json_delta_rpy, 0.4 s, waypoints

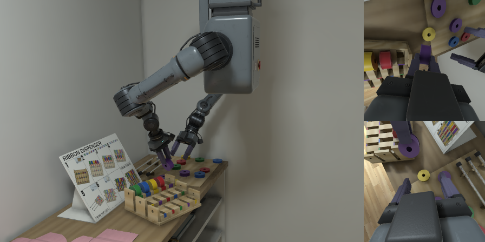R 316 -261 147, 31 58 -75, 91 -40 7, 76. L 340 -136 163, -18 -33 -93, -44 -81 38, 26. Base. Camera -230 1409 677, 29 -94 -20, -96 -29 -3

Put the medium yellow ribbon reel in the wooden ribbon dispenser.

{"right": {"position": {"x": 28.2, "y": -124.4, "z": -19.9}, "rotation": {"roll": -24.3, "pitch": 7.6, "yaw": 5.4}}, "left": {"position": {"x": -11.5, "y": 47.3, "z": 15.5}, "rotation": {"roll": 14.5, "pitch": -7.5, "yaw": -0.4}, "grip": 0.00}, "base": {"forward": -0.1, "left": 0.1, "turn_left": 0.0}}
